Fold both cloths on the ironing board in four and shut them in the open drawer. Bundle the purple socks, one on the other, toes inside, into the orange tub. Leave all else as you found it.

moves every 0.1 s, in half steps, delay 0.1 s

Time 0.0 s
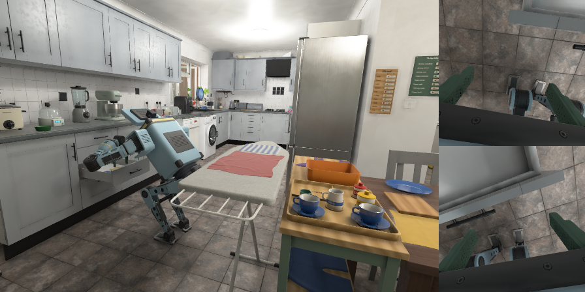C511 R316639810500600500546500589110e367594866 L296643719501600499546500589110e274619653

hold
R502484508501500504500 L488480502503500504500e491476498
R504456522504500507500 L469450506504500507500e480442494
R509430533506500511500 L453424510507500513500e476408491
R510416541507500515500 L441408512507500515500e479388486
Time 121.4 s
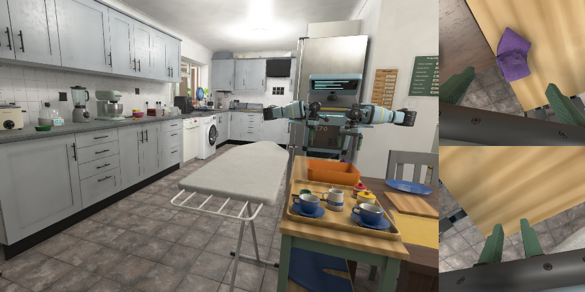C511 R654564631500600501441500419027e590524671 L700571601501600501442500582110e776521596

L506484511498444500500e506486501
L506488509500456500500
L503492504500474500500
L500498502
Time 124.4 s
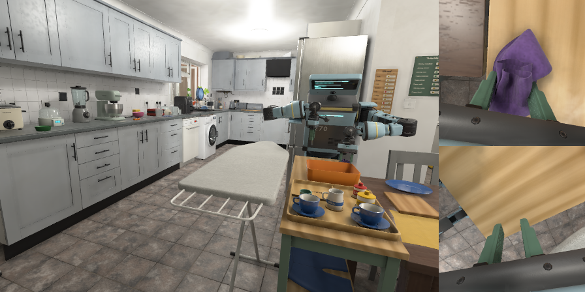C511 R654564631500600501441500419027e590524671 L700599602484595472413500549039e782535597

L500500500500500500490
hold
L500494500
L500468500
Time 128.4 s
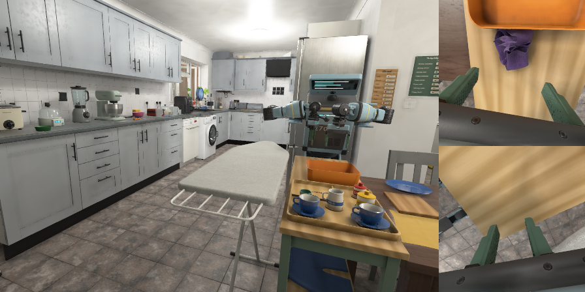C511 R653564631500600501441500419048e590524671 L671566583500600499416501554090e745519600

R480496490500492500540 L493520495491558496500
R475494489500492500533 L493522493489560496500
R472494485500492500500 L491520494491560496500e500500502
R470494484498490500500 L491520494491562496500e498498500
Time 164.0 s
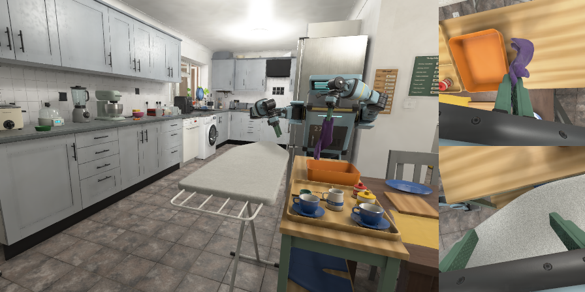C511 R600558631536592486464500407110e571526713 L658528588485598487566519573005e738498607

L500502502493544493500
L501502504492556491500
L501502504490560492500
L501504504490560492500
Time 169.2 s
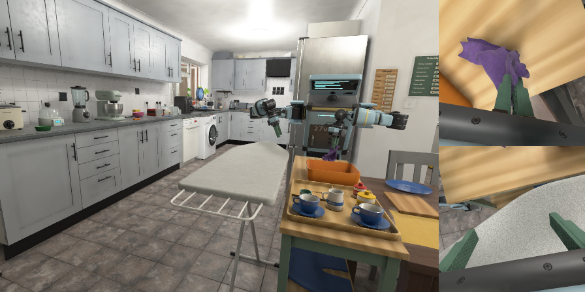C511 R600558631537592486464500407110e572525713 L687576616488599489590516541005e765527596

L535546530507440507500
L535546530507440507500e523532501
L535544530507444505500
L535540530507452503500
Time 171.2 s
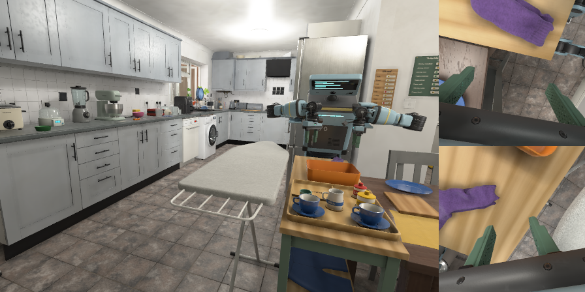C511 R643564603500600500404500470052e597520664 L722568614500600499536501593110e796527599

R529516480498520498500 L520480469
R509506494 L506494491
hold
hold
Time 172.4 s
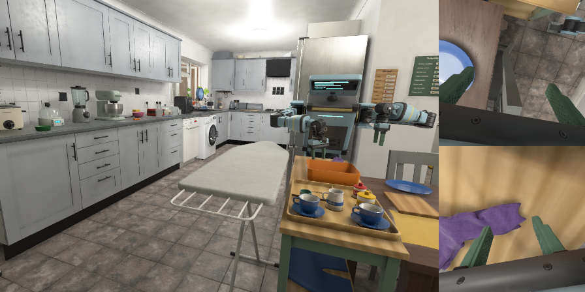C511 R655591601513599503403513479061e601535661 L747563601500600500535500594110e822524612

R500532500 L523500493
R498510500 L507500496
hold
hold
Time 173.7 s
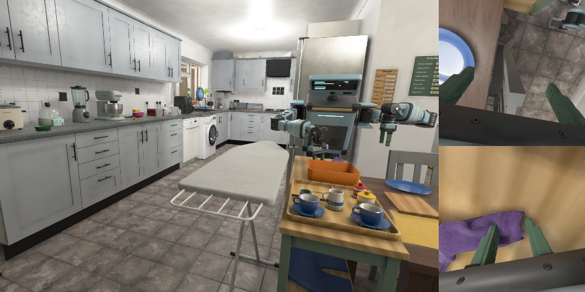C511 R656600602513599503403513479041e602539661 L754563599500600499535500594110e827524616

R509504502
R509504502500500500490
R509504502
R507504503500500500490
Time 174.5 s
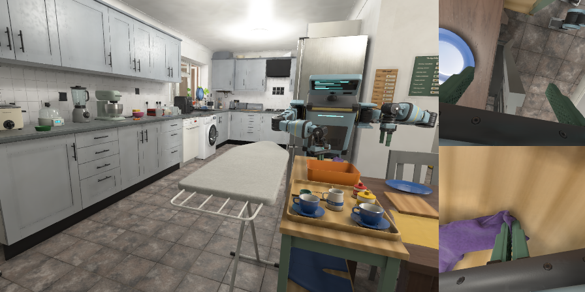C511 R660600602513599502403513479004e604540660 L754563599500600499535501594110e827524616

hold
L500500500
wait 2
R513478503493492516500
R528452507484482532500
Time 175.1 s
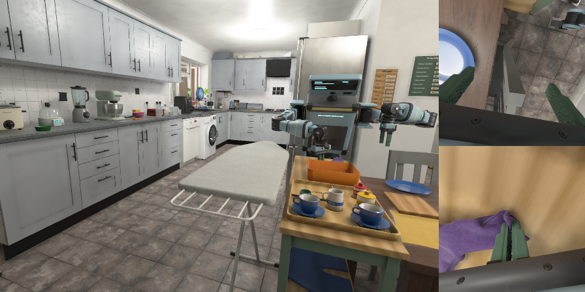C511 R660600602513599502403513479004e604540660 L753563599500600499535500594110e827524616

R541436510477476535500
R546438513474470532500
R552450514474464532500
R562462514472460534500
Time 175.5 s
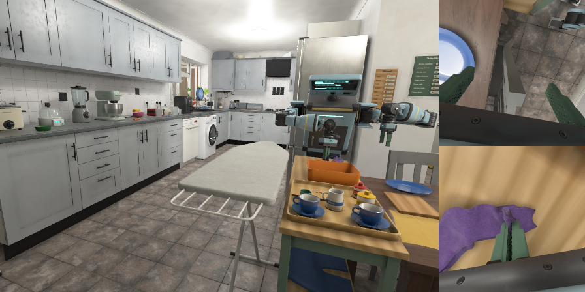C511 R668588604490599486408486462004e609530654 L754563599500600499535500594110e827524616

R568482515473458538500e568462464
R569502517475458540500e582470463
R562522516481462537500
R552538514486470531500
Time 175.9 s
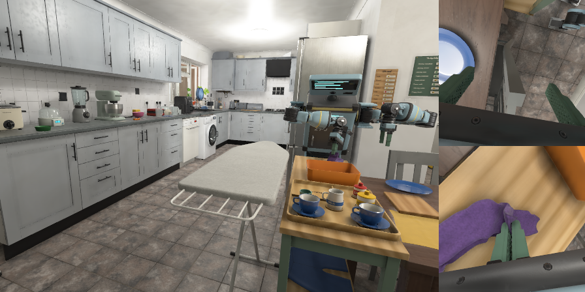C511 R682584608472588461432453443003e624523647 L754563599500600499535500594110e827524616

R541546510494478522500
R530546506502484512523
R515528503503492505500
R504510501
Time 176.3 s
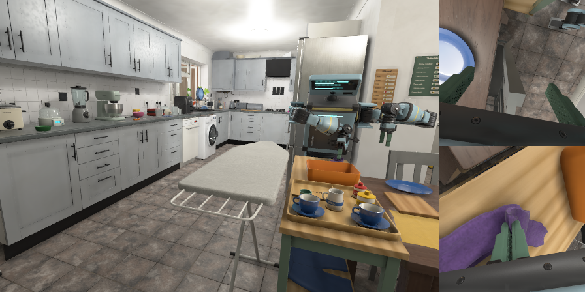C511 R692593610465580451453440435003e637526643 L754563599500600499535500594110e826524616

hold
R501500504504500497500
R512498518522500485500
R521492530539500472500
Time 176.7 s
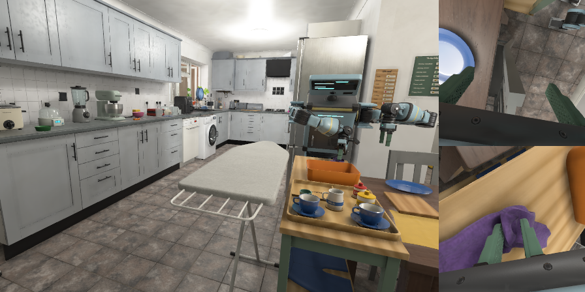C511 R692594610466580451454441434026e638527643 L754563599500600499535501594110e827524616

R517474525547500468500e455500511
R505454515545500468540e452494514
R480436512539498472540e437488521
R452432514534496477540e426484527 L495502503502500500490
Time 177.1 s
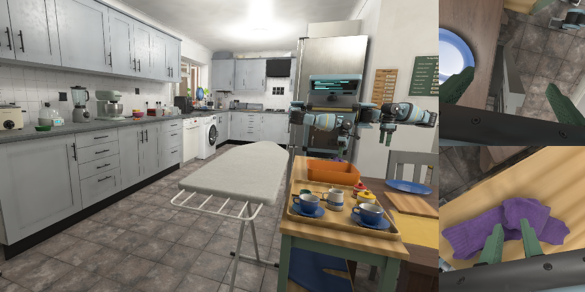C511 R696588615485597480444475421032e629527645 L754563599500600499535501594110e827524616

R424440518522496485540e419482535 L464504515
R405454524511496494540e410484547 L432506528
R397460527505496497535e411482555 L408510541
R397464527504496497500 L397514548
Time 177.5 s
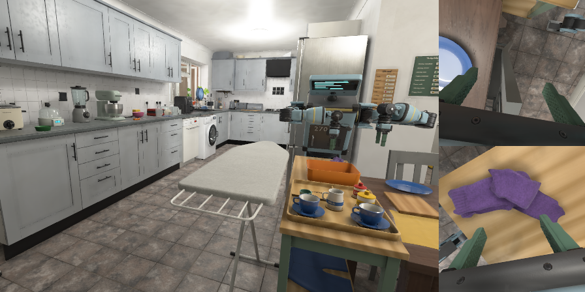C511 R681575620498600497445496417089e611523653 L746564602500600500535500594100e820525611

R399464527504494499500 L394514550
R403462524504494499500 L394512548e391500455
R415468522 L408510541e399500468
R434476518502498500500 L429508533e420504480
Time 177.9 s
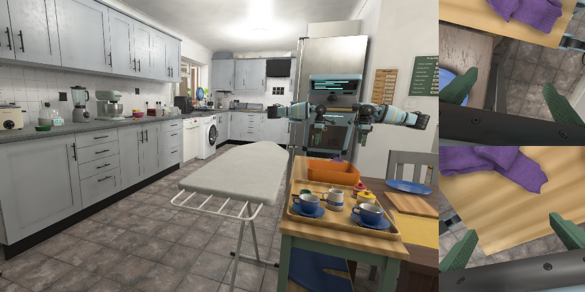C511 R656566626500600500449500414110e591520670 L721567613501600500535500594100e792526598

R465488509 L461506520
hold
hold
hold
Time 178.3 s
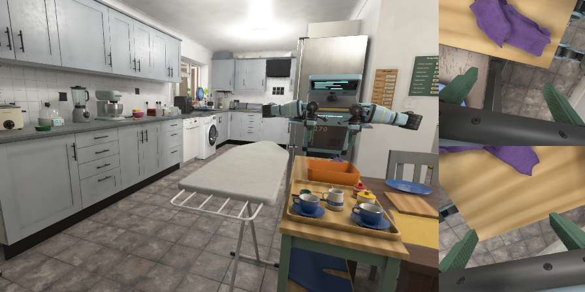C511 R649564628500600500449500414110e588520673 L713568617501600500535500594100e786526597

R506516480502518498460 L518498490500500502510
R512534461505536495460 L539496482
R522548447507548493460 L558494474
R525556442505556493468e527524470 L567492468
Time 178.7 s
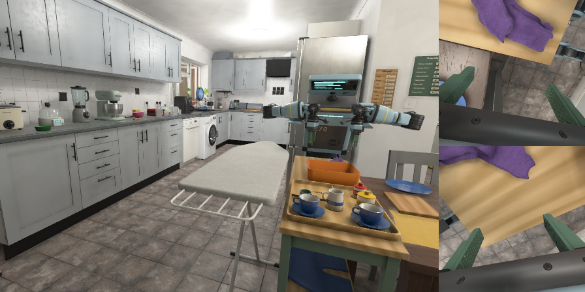C511 R651567624502600502438503421086e590522670 L718568615500600500535500594110e792526598

R522558438505560493500 L571492467
R522556438507558493500 L571492467
R520558449505548493500 L573492467
R515558462501536496500 L573490467
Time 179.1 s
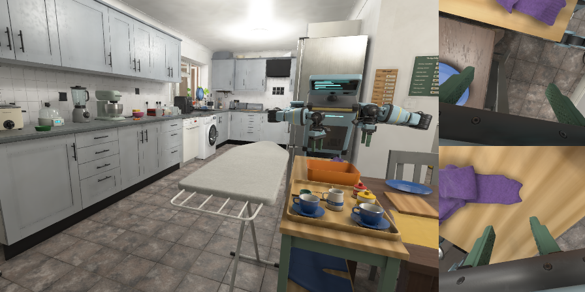C511 R657581609510599505409511459054e599530662 L735566607499600500535500594110e812526606

R508556478502522498500 L569490468e565490540
R504554489500510498500 L565492470e557490539
R501550496 L554494475e546494534
R500546500 L541496481
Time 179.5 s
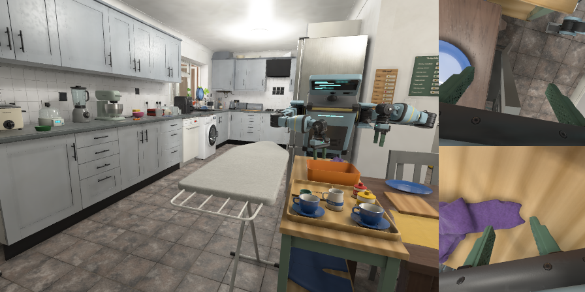C511 R658592605512599504405513472054e601535661 L748564601499600501535500594110e823525613

R500528502500500500500 L522496489
hold
R500500500
hold
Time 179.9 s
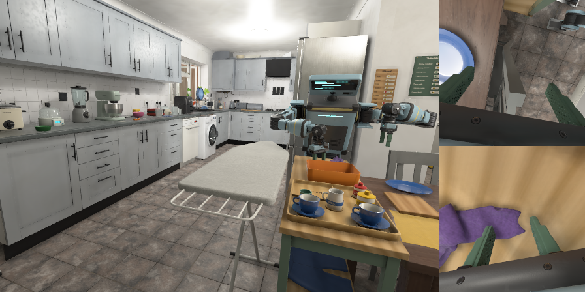C511 R658598605512599504405513473054e602538661 L754563599499600501535500594110e827524617

hold
R500502500
R500506500
R500506500
R502506500500500500489
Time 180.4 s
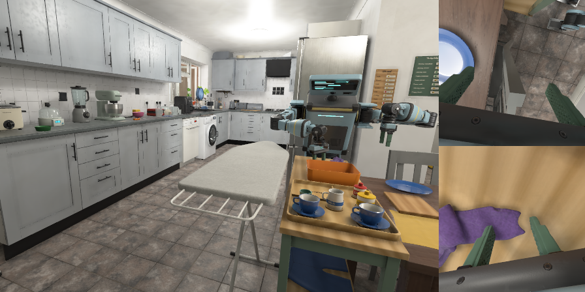C511 R658599605512599504405513472054e602539661 L754563599499600500535500594110e827524616

R504504501
R507502503500500500481
R509500502
R509500502500500500490
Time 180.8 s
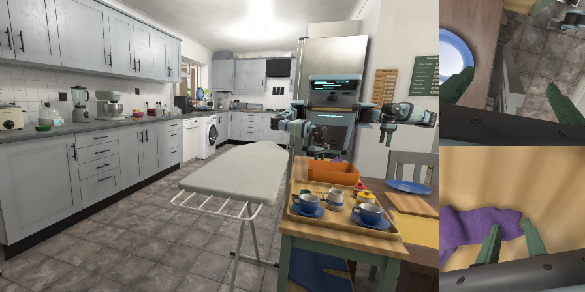C511 R659600605512599504405513472033e602539661 L754563599499600500535500594110e827524616

R509502502
R509504502500500500490
R509506502500500500490
R509508502500500500494
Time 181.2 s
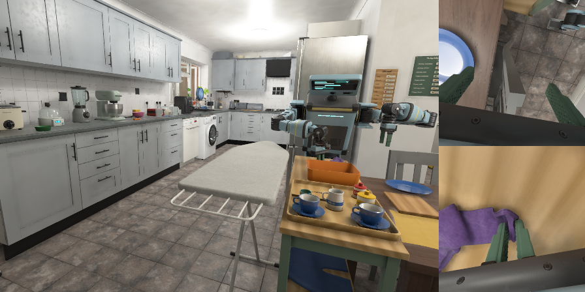C511 R661600606512599504405513472013e603539660 L754563599499600500535500594110e827524616

R511508504500500500493
R513506503502500498493
R509504502
hold
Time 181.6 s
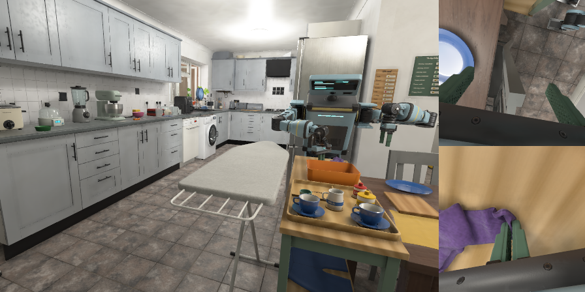C511 R663600606512599504405513473004e604540660 L754563599499600500535500594110e827524616

hold
hold
R511482502489492517500
R524460505478484531500
R538448505472476532500
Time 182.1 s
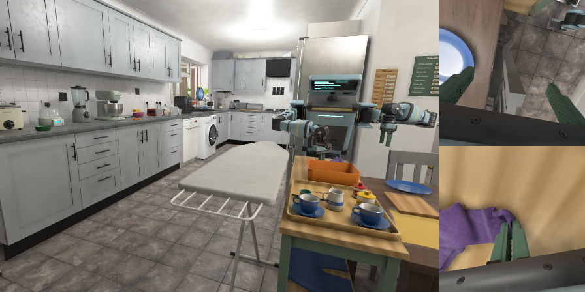C511 R664599606508600501405508470004e604538659 L753563599499600500535500594110e827524616

R542450506472470530500
R546456507472466530500
R553464508473462530500
R557478509474460532500
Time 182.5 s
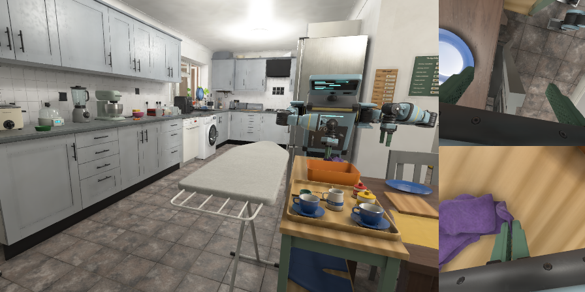C511 R673588607486597479415478452004e611529653 L754563599499600500535500594110e827524616

R557492509475462536500e570468465
R555508509477464537500
R553520508483468534500
R542530506491474524500
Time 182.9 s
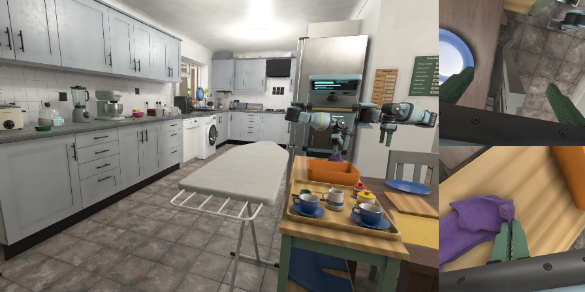C511 R685586609472585455442448438004e626523646 L754563599499600500535500594110e827524616

R529534504499480515523
R517522503
R506508501502498502500
hold
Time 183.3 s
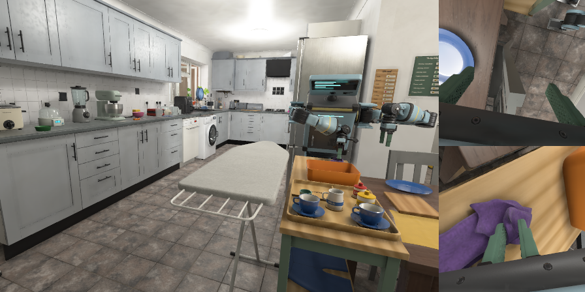C511 R692592610469579448458439433027e636525643 L754563599499600500535500594110e827524616

R500500502504500497500
R509498516522500487500
R519492531540500475500
R516476527547500470500
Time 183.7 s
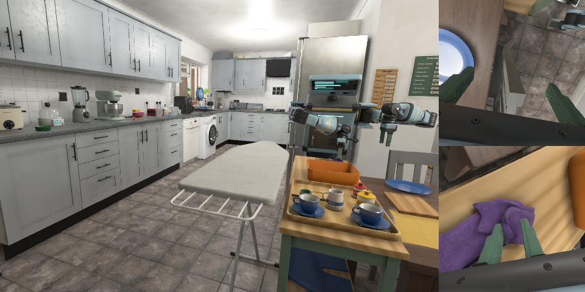C511 R693592612472584454456446428027e635525643 L754563599499600500535500594110e827524616

R506456517547500472540e458492513
R480438514542500475540e445482519
R454430514536498476540e434482526 L494502501500502500490
R426442519523498485540 L466506515
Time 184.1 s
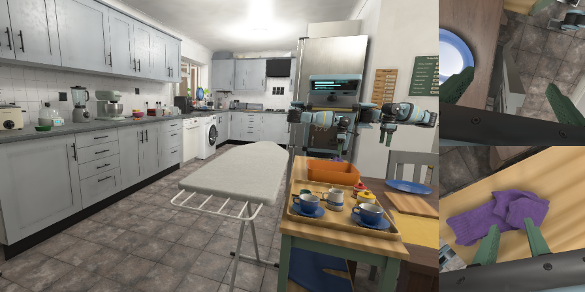C511 R692581617493599488449486415053e620523648 L754563598499600500535500594110e826524616

R407458523511500494540 L433508530
R399464525504500497536 L408508541
R397466525504500499500 L396512550e400498443
R399466527504500499500 L392514551
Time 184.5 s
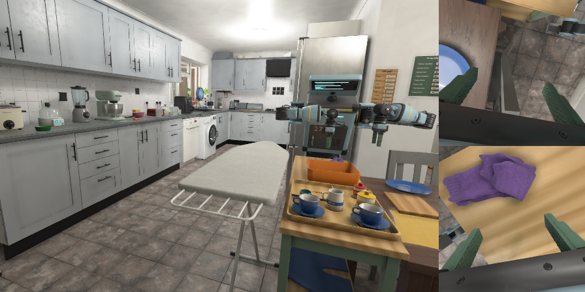C511 R675572621499600496449496414103e606522656 L741565604500600500536500593100e816526608

R403466526504500499500 L396514550500500500500
R417474521e443484561 L409512543
R436478515502498500500 L429508533
R465488509 L461504518
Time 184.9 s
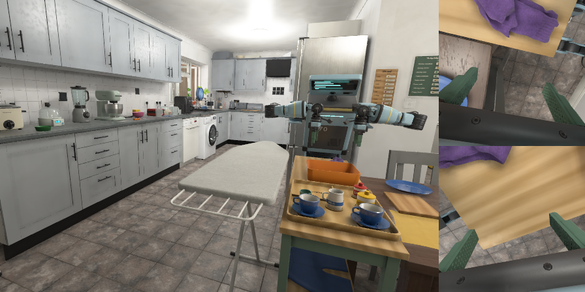C511 R654565627500600499449499414110e591519670 L719568614500600500536500593100e792526598

L489502506
hold
hold
L490520522494500501460
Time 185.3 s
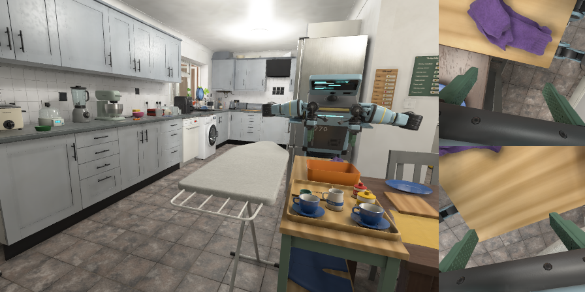C511 R650564628500600499450500414110e588518673 L714568617500600500536500593100e787527597

L479542547489502504460
L474558564485504507464
R500498500 L473564569483504508500
L477562558487502505500
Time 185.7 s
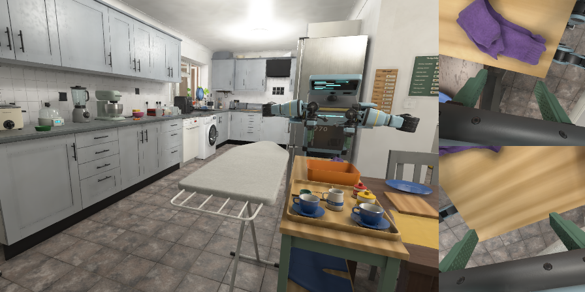C511 R650564628500600499449500414110e588518673 L709578627497600491537509592059e777533597

L482558542491502504500
L491556524
L496552511498500502500e495526505
L498550502
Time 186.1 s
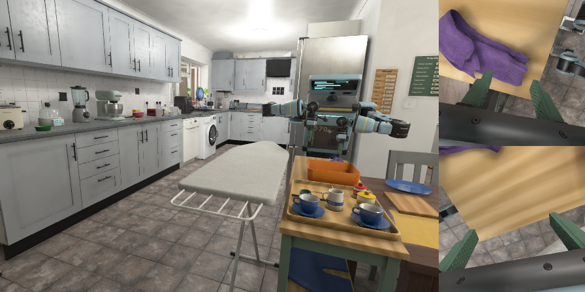C511 R649564628500600499449499414110e588518673 L706589635494599485538516591059e771539597

L500546500
L500530500
hold
hold
